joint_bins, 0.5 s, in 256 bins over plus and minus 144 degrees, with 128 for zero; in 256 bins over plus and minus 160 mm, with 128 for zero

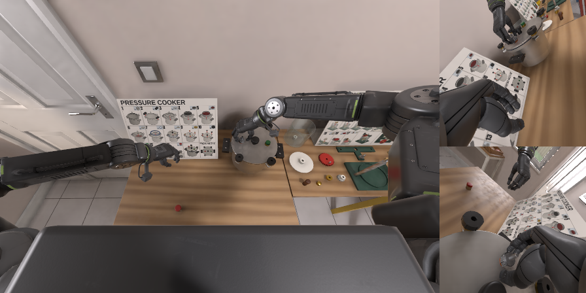R joints 90 41 -116 97 115 -35 -48, 483 -99 160, 0 -2 -100, 9 100 -2, 30, tips 12 18 104, 20 61 106, 5 61 105, -8 34 55, -18 32 49. L joints 67 74 -100 133 44 -37 30, 376 186 153, 0 -1 -100, -71 71 0, 16, tips 13 -25 105, 20 -54 106, 6 -54 106, -8 -33 56, -18 -33 50. Torso joints 873. Base. Head 0 58. Camera 122 -1 679, 53 0 -85, 0 -100 0

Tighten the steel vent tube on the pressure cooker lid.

126 118 132 112 134 102 94 11 129 142 125 127 119 126 128 121 126 128 128 126 129 128 126 128 128 128 128 128 128 128 51 128 128 128 128 128 128 128 128 128 128 128 128 128 128 128 127 128 128 128 128 128
